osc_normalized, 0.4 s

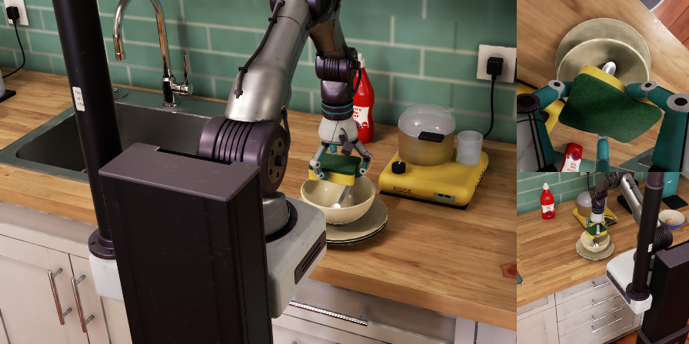R 460 24 131, 0 0 -100, -6 100 0, 56, tips 0 -36 115, 30 17 112, -30 17 112. Camera -749 -479 874, 76 43 -49, 46 -89 -7

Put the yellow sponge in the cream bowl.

[-0.006, 0.001, -0.140, 0.000, 0.000, 0.000, 0.31, 0.000, 0.000, 0.000, 0.000, 0.000, 0.000, 0.000, 0.000, 0.000]
